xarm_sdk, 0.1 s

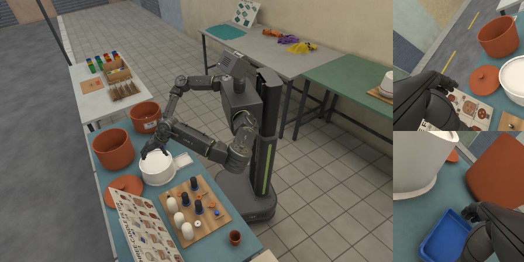R 595 -114 738, 0 0 -100, 96 28 0, 81, tips 13 -18 99, 18 98 99, 3 97 101, -11 98 98, -24 95 81. L 520 299 1093, 0 0 -100, -98 17 0, 81, tips 13 10 103, 18 -89 104, 3 -90 105, -11 -90 102, -24 -88 86. Base. Camera 336 1048 1858, -2 -75 -66, -99 12 -11
right.set_servo_cartesian([594.5, -113.9, 738.3, -179.9, 0.2, 106.4])
right.set_gripper_position(850)
right.move_thumb(12.8, -18.4, 98.6)
right.move_index(17.8, 97.6, 99.1)
right.move_middle(3.5, 97.2, 101.2)
right.move_ring(-10.5, 98.1, 97.8)
right.move_little(-23.9, 94.8, 80.7)
left.set_servo_cartesian([519.7, 298.8, 1092.9, 179.9, 0.0, -100.0])
left.set_gripper_position(850)
left.move_thumb(12.6, 10.3, 103.3)
left.move_index(17.7, -89.0, 104.3)
left.move_middle(3.4, -89.5, 105.2)
left.move_ring(-10.6, -90.1, 102.1)
left.move_little(-23.7, -87.9, 85.7)
base.move(0.0, 0.0, 0.0)

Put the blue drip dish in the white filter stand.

right.set_servo_cartesian([594.7, -114.0, 738.6, -179.9, 0.2, 106.4])
right.move_thumb(12.8, -8.0, 104.2)
right.move_index(17.8, 86.8, 105.3)
right.move_middle(3.5, 87.9, 105.4)
right.move_ring(-10.6, 88.8, 102.0)
right.move_little(-23.8, 85.5, 87.1)
left.set_servo_cartesian([519.8, 298.7, 1092.8, 179.9, 0.0, -100.0])
